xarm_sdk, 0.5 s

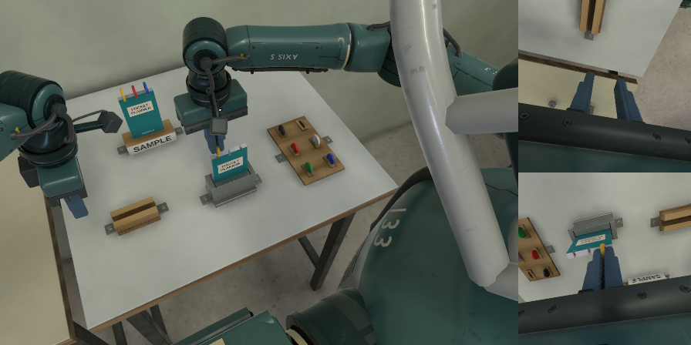R 478 77 973, -1 1 -100, 1 100 1, 4. L 457 327 984, 1 11 -99, -100 1 -1, 30. Base. Camera 53 215 1492, 52 -28 -81, -46 -89 2
right.set_servo_cartesian([478.2, 77.5, 972.8, 179.3, -0.6, 179.6])
right.set_gripper_position(28)
left.set_servo_cartesian([457.4, 327.3, 984.4, -179.7, 6.2, -90.4])
left.set_gripper_position(229)
base.move(0.0, 0.0, 0.0)

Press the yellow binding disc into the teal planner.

right.set_servo_cartesian([482.8, 77.0, 965.8, 179.2, -0.6, 179.7])
right.set_gripper_position(0)
left.set_servo_cartesian([457.5, 327.0, 984.5, -179.7, 6.3, -90.3])
